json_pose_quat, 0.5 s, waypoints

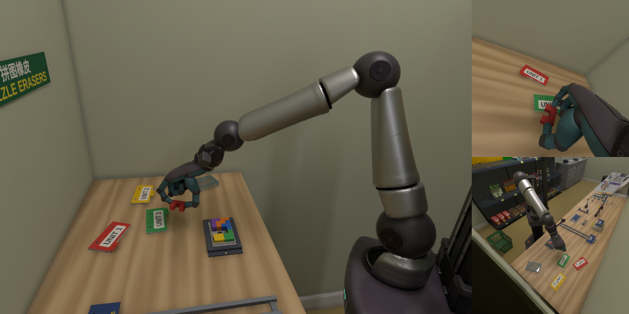R 597 76 70, 2 15 -99, 99 15 4, 21, tips 17 22 107, 17 70 108, 6 45 63, -10 43 56, -22 41 51. Base. Camera 226 640 512, 32 -85 -41, -93 -37 4
{"arm": {"position": [0.597, 0.076, 0.070], "rotation": [0.042, -0.647, -0.758, -0.065], "gripper": 0.021, "thumb": [0.017, 0.022, 0.107], "index": [0.017, 0.070, 0.108], "middle": [0.006, 0.045, 0.063], "ring": [-0.010, 0.043, 0.056], "little": [-0.022, 0.041, 0.051]}, "base": [0.000, 0.000, 0.000]}

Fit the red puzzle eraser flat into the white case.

{"arm": {"position": [0.495, 0.070, 0.053], "rotation": [0.116, -0.495, -0.856, -0.094], "gripper": 0.006, "thumb": [0.017, 0.029, 0.104], "index": [0.018, 0.062, 0.105], "little": [-0.021, 0.041, 0.051]}}
